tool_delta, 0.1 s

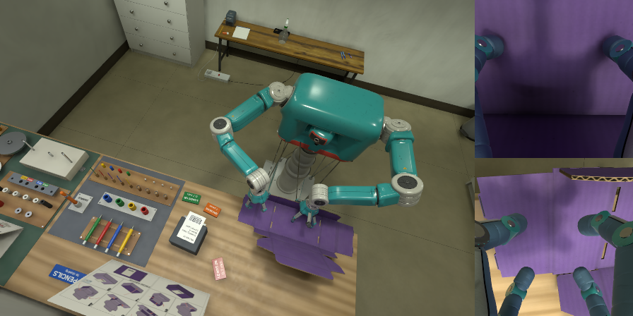R 174 1006 386, 16 99 -5, 47 -12 -87, 60, tips 0 -38 123, 35 0 123, 0 35 123, -35 0 123. L 394 1065 354, -1 100 -6, -87 -4 -48, 103, tips 0 59 123, 59 0 123, 0 -58 123, -59 0 123. Base. Camera 1077, 7 85 52, 100 -8 0

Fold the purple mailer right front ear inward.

R500482494480521500478t500512500i488500500m500488500r513500500 L500498521504495501501t500501500i496500502m500500500r500500501 B500500500
